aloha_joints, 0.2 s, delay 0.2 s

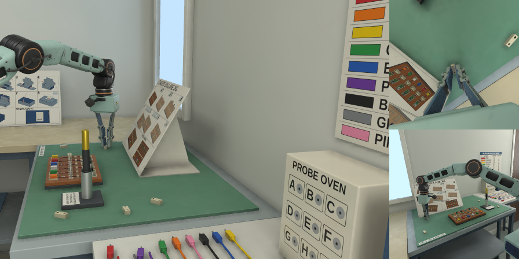R joints -33 56 19 49 -15 73 -14, 543 448 35, 4 6 -100, -87 49 0, 11. Torso joints 256. Base. Camera 396 -974 374, 33 92 -20, 94 -33 3
[-0.571, 0.969, 0.333, 0.856, -0.263, 1.280, -0.238, 0.08, 0.256, 0.000, 0.000, 0.000]

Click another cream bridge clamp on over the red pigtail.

[-0.533, 0.865, 0.358, 0.939, -0.254, 1.305, -0.314, 0.00, 0.256, 0.000, 0.000, 0.000]
